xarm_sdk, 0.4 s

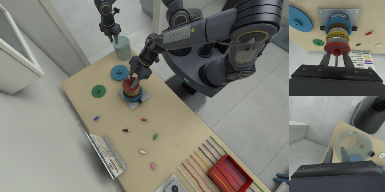R 379 -402 107, 0 0 -100, -48 88 0, 26. L 481 -76 153, 64 -6 -77, 10 100 0, 41. Base. Camera 619 238 746, -22 -33 -92, -79 62 -3
right.set_servo_cartesian([379.3, -401.9, 106.5, 179.9, 0.0, -151.5])
right.set_gripper_position(199)
left.set_servo_cartesian([480.9, -75.5, 152.9, 179.7, 40.0, 174.3])
left.set_gripper_position(313)
base.move(0.0, 0.0, 0.0)

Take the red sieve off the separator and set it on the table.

right.set_servo_cartesian([379.5, -402.0, 106.4, 179.9, 0.0, -151.5])
left.set_servo_cartesian([480.8, -75.9, 152.8, 179.8, 40.0, 174.3])
left.set_gripper_position(4)
